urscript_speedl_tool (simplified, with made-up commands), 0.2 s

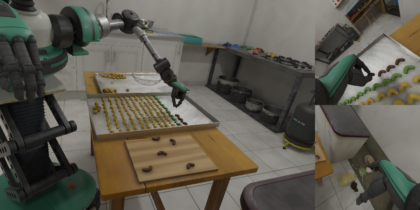R -231 153 372, 0 100 0, 77 0 -64, 96, tips 15 -12 123, 21 106 124, 4 106 125, -13 107 122, -28 104 102. L 154 428 981, 0 100 1, -93 0 -37, 0, tips 15 -38 125, 16 -58 126, 7 -44 67, -10 -42 60, -21 -40 54. Base. Camera 490, 5 41 91, 99 -13 0

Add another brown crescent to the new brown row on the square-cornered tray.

right: speedl(in_tool([0.000, 0.000, 0.000, 0.00, 0.00, 0.00]), a=5)
right: rq_move(0)
right: set_thumb([0.000, 0.000, 0.000])
right: set_index([0.000, 0.000, 0.000])
right: set_middle([0.000, 0.000, 0.000])
right: set_ring([0.000, 0.000, 0.000])
right: set_little([0.000, 0.000, 0.000])
left: speedl(in_tool([-0.031, -0.020, 0.119, 0.00, 0.03, -0.05]), a=5)
left: rq_move(255)
left: set_thumb([0.000, 0.000, 0.000])
left: set_index([0.000, 0.000, 0.000])
left: set_middle([0.000, 0.000, 0.000])
left: set_ring([0.000, 0.000, 0.000])
left: set_little([0.000, 0.000, 0.000])
set_base([0.000, 0.000, 0.00])
